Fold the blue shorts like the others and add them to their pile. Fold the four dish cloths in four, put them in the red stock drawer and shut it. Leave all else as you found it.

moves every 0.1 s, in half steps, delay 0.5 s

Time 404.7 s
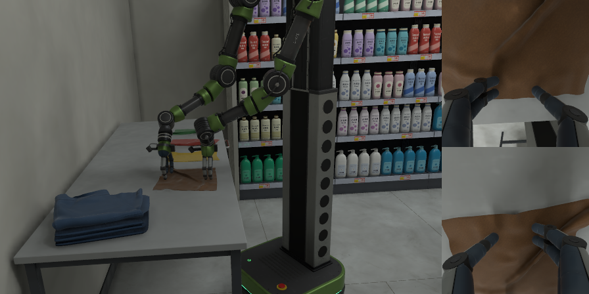C518 R432662661501600500510500599054t500463645i512535646m488535647e500561712 L480663656500600500511499599053t500536645i512465646m488465646e551561634

L502500499
R502502499 L502504499
L502506499
R502504499 L503508501
hold
R502504499 L504506501i500499501m500499501
R502504499 L504504499
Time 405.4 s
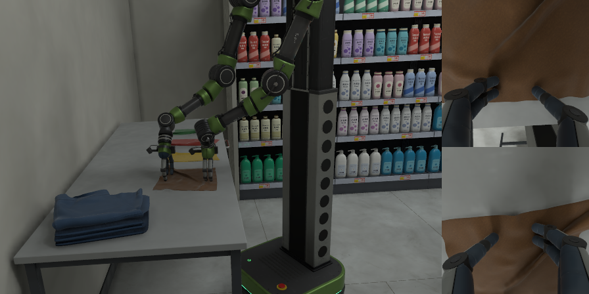C518 R432663661501600500510500599054t500463645i512535646m488535647e499561711 L480664656500600500511500599053t500536645i512465646m488465646e550560634

R503506501 Lm500499501
R503506501 Lt500501501
hold
hold
R503506501
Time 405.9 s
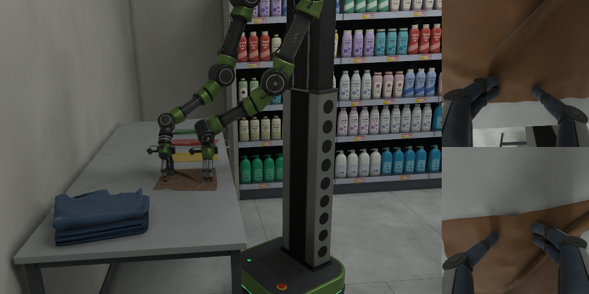C518 R432664660501600500510500599055t500463645i512535646m488536647e498561711 L480664656500600500510500599053t500536645i512465646m488465646e550560634

Ri500501501 Lt500501500
Li500498500m500498501
hold
Lt500501500
hold
R503506501500500500500 L503504501
Rt500504500i500496500m500496500 L503504501500500500500t500496500i500503500m500503500
R503504501t500505500i500495500m500495500 Lt500495500i500505500m500505500
Lt500495500
Rt500505500i500495500m500495500 L504506499t500495500i500505500m500505500
R505506503t500505500i500495500m500495500 Lt500495500i500505500m500505500
Rt500505500 Lt500495500i500505500m500505500
